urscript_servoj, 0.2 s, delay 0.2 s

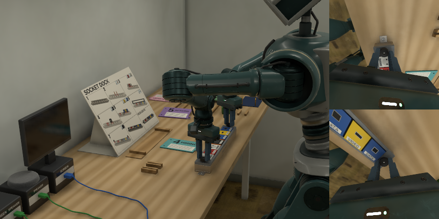R joints 63 72 -87 120 -109 75 -7, 345 -308 60, -2 0 -100, 85 -53 -1, 24. L joints 91 24 -118 114 78 -65 -16, 346 66 61, 0 0 -100, 95 -32 0, 25. Torso joints 432. Base. Camera -105 1514 757, 36 -87 -32, -93 -38 -2
servoj([1.0961, 1.2572, -1.5264, 2.0984, -1.8986, 1.3107, -0.1256]) # right
rq_move(200) # right
servoj([1.5802, 0.4134, -2.0580, 1.9956, 1.3670, -1.1258, -0.2744]) # left
rq_move(198) # left
set_torso([0.432])
set_base([0.000, 0.000, 0.0000])

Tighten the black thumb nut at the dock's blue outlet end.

servoj([1.0870, 1.2560, -1.5156, 2.1022, -1.9065, 1.3176, 0.0456]) # right
rq_move(255) # right
servoj([1.6030, 0.4026, -2.0818, 1.9959, 1.3807, -1.1032, -0.4189]) # left
rq_move(255) # left
set_base([0.000, 0.000, -0.0001])
